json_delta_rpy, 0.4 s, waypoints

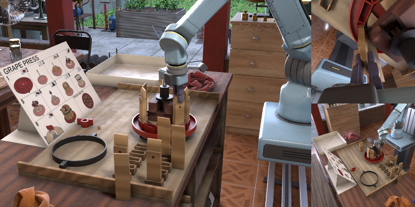R 447 169 171, -6 -8 -100, 81 -59 0, 8. Base. Camera 167 1302 621, 28 -88 -37, -95 -30 0

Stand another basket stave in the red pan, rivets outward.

{"arm": {"position": {"x": 0.0, "y": 0.0, "z": -0.7}, "rotation": {"roll": -0.1, "pitch": -0.1, "yaw": 0.0}, "grip": 0.32}}
